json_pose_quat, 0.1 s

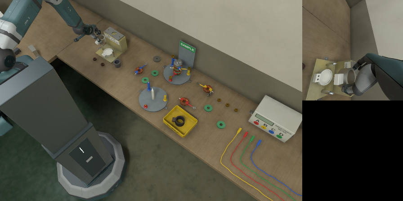R 254 -563 176, -28 -34 -90, 77 -64 0, 32, tips 16 13 124, 16 76 125, 6 45 63. Base. Camera -831 28 1279, 39 -35 -85, -73 -68 -5
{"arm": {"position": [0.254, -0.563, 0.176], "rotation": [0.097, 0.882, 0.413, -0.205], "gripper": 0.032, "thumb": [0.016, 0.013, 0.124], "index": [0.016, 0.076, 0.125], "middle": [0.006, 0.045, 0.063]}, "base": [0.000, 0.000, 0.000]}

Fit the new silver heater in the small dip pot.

{"arm": {"position": [0.253, -0.568, 0.166], "gripper": 0.017, "thumb": [0.018, 0.047, 0.115], "index": [0.020, 0.043, 0.115]}}
